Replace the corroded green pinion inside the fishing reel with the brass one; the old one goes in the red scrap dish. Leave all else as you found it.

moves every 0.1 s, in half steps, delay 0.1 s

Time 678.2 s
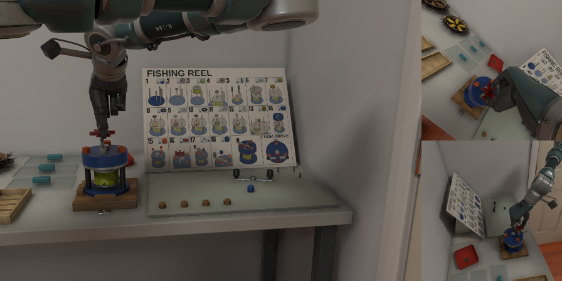C515 R447549458500600500465500594012t515529624i515566625m506545562r490542556l478542551e526486393

hold
R497502497
hold
R500502496
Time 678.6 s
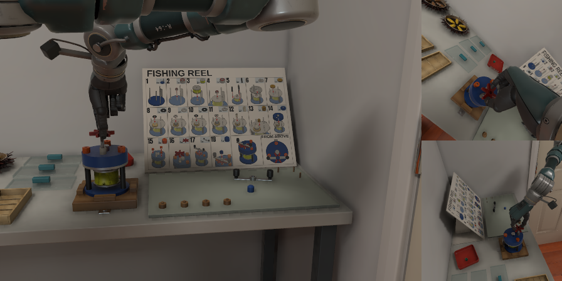C515 R446550458500600500465500594011t515529624i515566625m506545562r490542556l478542551e525486393

R499500497
R499500497
R498502499
hold
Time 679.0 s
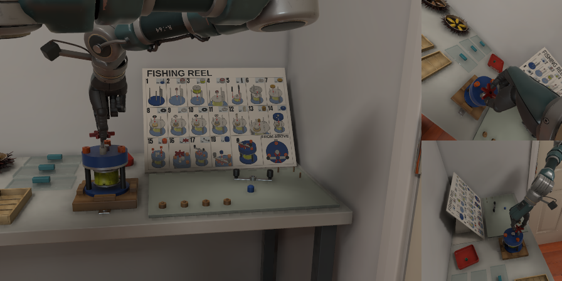C515 R447550458500600500465500594011t515529624i515566625m506545562r490542556l478542551e525486393

R499502497
hold
hold
hold
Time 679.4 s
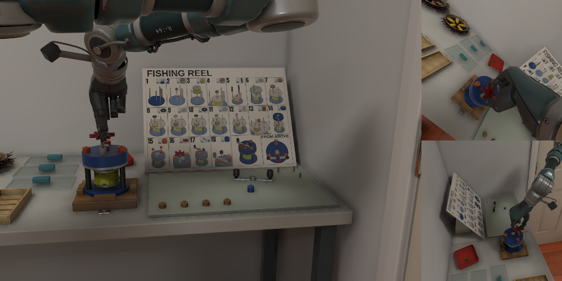C515 R447550458500600500465500594011t515529624i515566625m506545562r490542556l478542551e525486393

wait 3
R498506499
R498514499
R499518497
R499518497
R499514497
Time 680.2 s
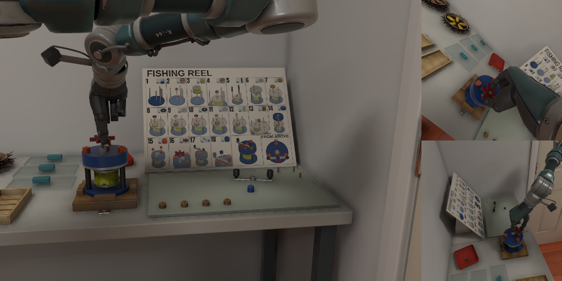C515 R447553458500600500465500593012t515529624i515566625m506545562r490542556l478542551e525487393

R497510497500504500500
R498506499500524500500
R498502499501546498500t501508498i501493498r500501499l500500499
R498502499501560498500t502509498i501492498e479500537
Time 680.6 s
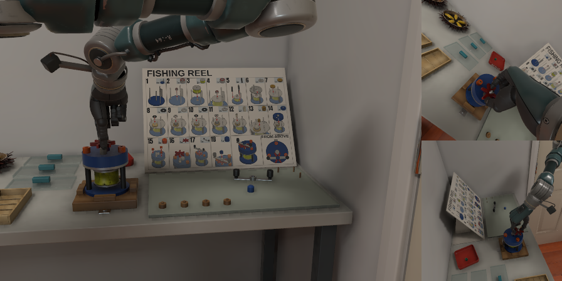C515 R447555458499600500474500597011t515529624i515565625m506545562r490542556l478542551e524488396

R498502499500562500500t501510498i501491498
R499500497500564500500t501512497i501490498
R497500497500564500500
R498500499501564498500
